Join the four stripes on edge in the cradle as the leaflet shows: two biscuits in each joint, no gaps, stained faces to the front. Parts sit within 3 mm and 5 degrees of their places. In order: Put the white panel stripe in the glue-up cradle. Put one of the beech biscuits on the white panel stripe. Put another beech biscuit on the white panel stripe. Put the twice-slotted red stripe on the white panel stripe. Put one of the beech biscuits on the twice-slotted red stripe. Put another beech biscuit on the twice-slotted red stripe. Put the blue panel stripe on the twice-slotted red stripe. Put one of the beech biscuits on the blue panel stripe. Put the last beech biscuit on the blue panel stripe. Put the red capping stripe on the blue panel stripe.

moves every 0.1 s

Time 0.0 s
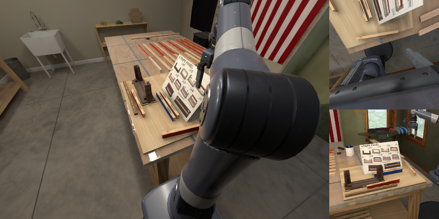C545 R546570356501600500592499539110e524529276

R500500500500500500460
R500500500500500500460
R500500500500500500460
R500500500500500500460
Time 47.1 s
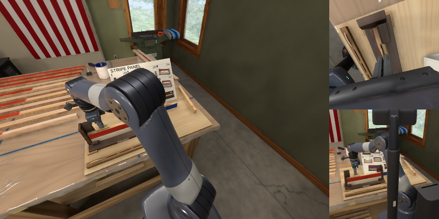C545 R420626346499600501459499591002e486541299

hold
R501499499
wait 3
R502502500
R502505500
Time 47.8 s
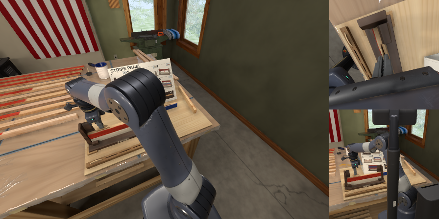C545 R420626346499600501459499591002e486541299

R501506500
R501506500
R502506500
R502506500
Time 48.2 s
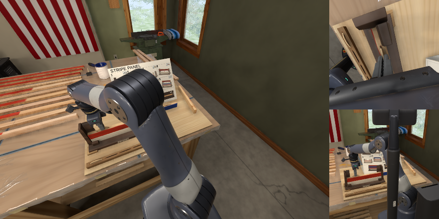C545 R420630346499600501459499591002e485542299

R501506500
R501505500
R501503499
hold
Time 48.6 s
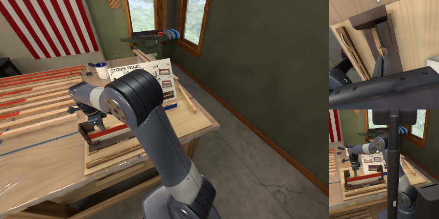C545 R420631346499600501459499591002e484542300

hold
R501501500500500499511
R501500500
R501498500
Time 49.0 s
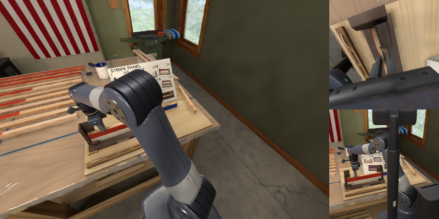C545 R420632346500600501459499591013e484543300

R502496499
R504487499
R510480499
R527483498
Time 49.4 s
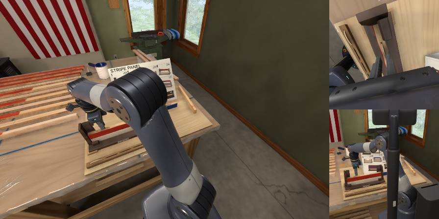C545 R423626346500600501459499591013e487541298

R545491496
R554498495
R555504494
R555508494
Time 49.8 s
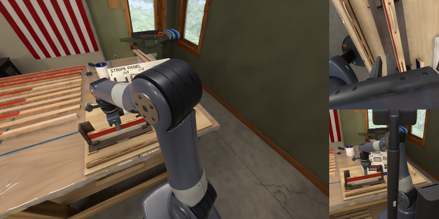C545 R446626343499600501459499591013e501534292

R555510495
R553513495
R553515495
R551518495
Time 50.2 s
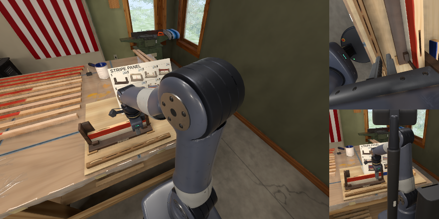C545 R469633341499600501459499591013e512530285

R546521495
R533521497
R520518498
R509511499
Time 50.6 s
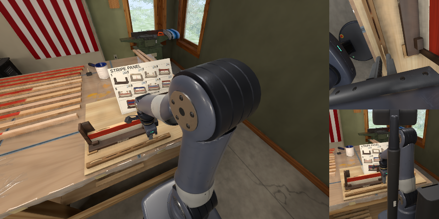C545 R481641340500600501459499591013e516530284

R503503500
hold
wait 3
R500500500
R500501501
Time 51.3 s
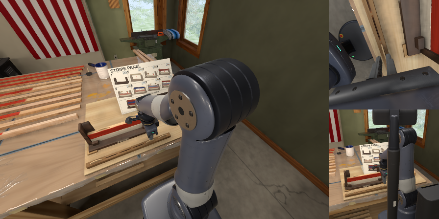C545 R481642340500600501459499591013e515530284

hold
hold
hold
R501506500
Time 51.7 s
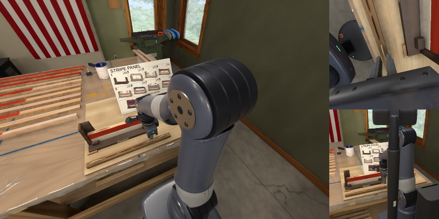C545 R481642341500600501459499591013e515530284

R501513499
R501515499
R501513500
R501511500
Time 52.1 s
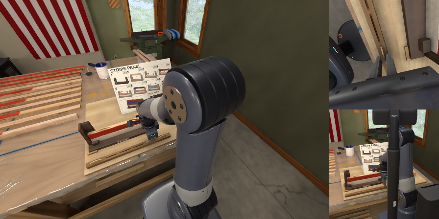C545 R481648340500600501459499591013e513531288

R501509500
R500505500
hold
hold
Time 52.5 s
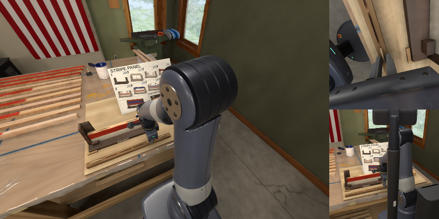C545 R481650340500600501459499591013e512531290

hold
R501500500500501500486
hold
hold
hold
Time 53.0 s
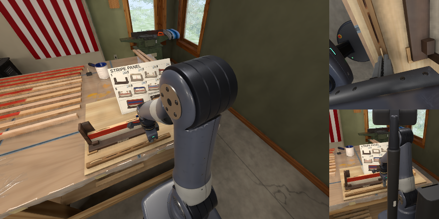C545 R481650340500600501460499592003e512531290

R500495500
R500488500
R497480503
R491474508
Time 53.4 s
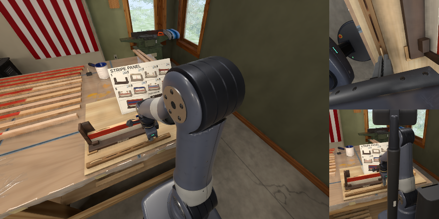C545 R481646341500600501460499592002e513531287

R483470513
R476470519
R470471523
R468474525
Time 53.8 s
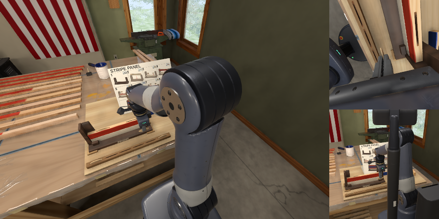C545 R471632349500600501460499592002e511531288

R468477525
R468481525
R472490521
R481500515
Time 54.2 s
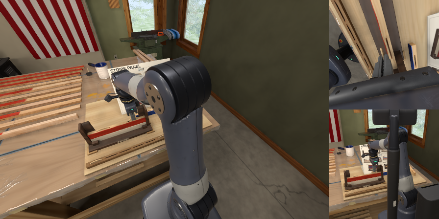C545 R457625359501600500460500592002e504534297

R490504509
hold
R500500500
hold
